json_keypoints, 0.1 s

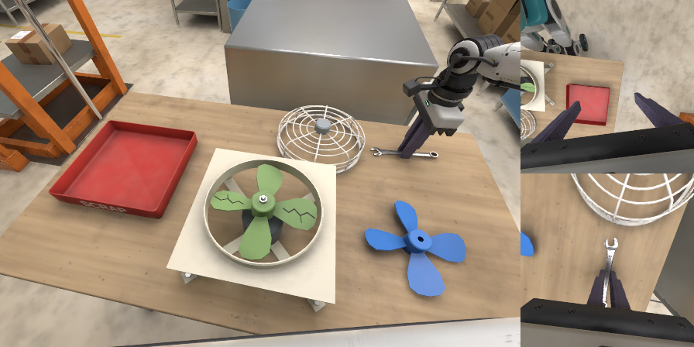R 550 -423 13, 0 0 -100, 98 -17 0, 12. L 417 437 353, 0 0 -100, 0 100 0, 128. Base. Head -4 53. Camera 144 -5 491, 60 -4 -80, -7 -100 0
{"right": {"points": [550.1, -423.0, 133.5, 534.1, -420.2, 13.5, 566.1, -425.8, 13.5]}, "left": {"points": [416.8, 437.3, 472.6, 416.8, 511.3, 352.6, 416.9, 363.3, 352.6]}, "base": [0.0, 0.0, 0.000], "head": [-0.067, 0.927]}

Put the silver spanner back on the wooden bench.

{"right": {"points": [549.9, -422.7, 133.0, 526.1, -418.5, 12.9, 574.8, -426.9, 13.1]}, "left": {"points": [416.7, 437.4, 472.5, 416.7, 511.4, 352.5, 416.8, 363.4, 352.5]}, "base": [-0.1, 0.1, 0.000], "head": [-0.066, 0.927]}
